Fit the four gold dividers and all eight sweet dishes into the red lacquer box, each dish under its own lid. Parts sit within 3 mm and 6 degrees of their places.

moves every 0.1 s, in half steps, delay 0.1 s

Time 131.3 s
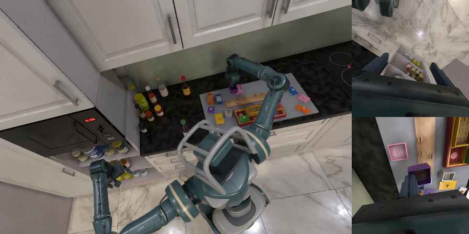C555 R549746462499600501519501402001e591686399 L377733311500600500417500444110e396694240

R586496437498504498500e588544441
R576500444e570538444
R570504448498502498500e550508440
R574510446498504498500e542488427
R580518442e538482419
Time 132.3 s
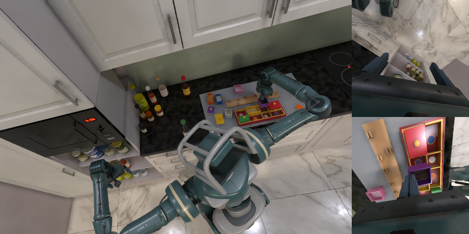C555 R590757431499600499513500401001e619690363 L377733311500600500417500444110e396694240

R502522500
R500508500
hold
hold
hold
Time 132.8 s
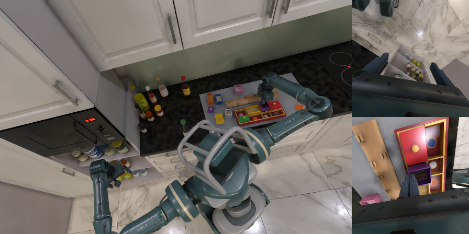C555 R591763430499600499513499401001e619691363 L377733311500600500417500444110e396694240

hold
R502502500502500500500
R502506500
R500508500502502498500
R500510500
R500510500500500500500
R500510500
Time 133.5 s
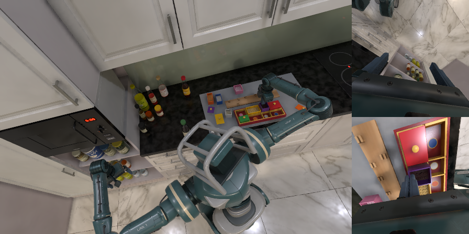C555 R591765430500600500512500401001e619691363 L377733311500600500417500444110e396694240

R500510500
R500510500
R500510500
R500510500
R500510500
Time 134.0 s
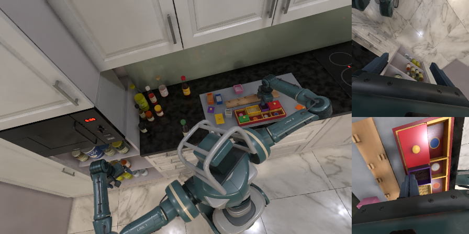C555 R591768430500600500512500401001e619692364 L377733311500600500417500444110e396694240

R500508500
hold
R500502498
hold
hold
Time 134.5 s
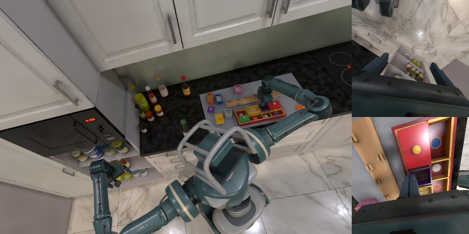C555 R591769430500600501512501401001e619692364 L377733311500600500417500444110e396694240

R500500500500500500512
hold
hold
hold
R498494500
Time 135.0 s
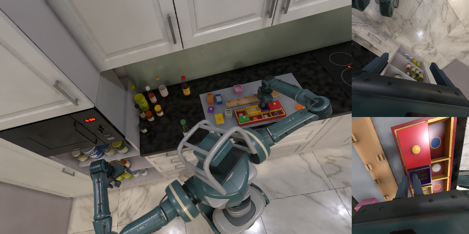C555 R591769430500600501512501401013e619692364 L377733311500600500417500444110e396694240

R494474502
R476458509500508500500
R439462522500528500500
R403476531500546500500
R389490537500560500500
